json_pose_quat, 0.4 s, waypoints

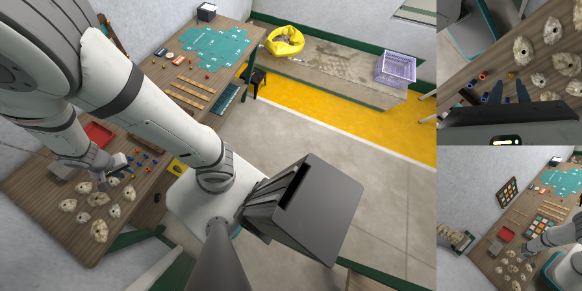R 350 233 887, -1 0 -100, 34 94 0, 28. Base. Camera -38 104 1486, 26 -32 -91, -77 -63 0
{"arm": {"position": [0.350, 0.233, 0.887], "rotation": [0.003, -0.175, -0.985, 0.000], "gripper": 0.028}, "base": [0.000, 0.000, 0.000]}

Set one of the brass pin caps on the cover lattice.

{"arm": {"position": [0.352, 0.238, 0.838], "rotation": [0.000, -0.174, -0.985, 0.002]}, "base": [0.000, 0.000, 0.001]}
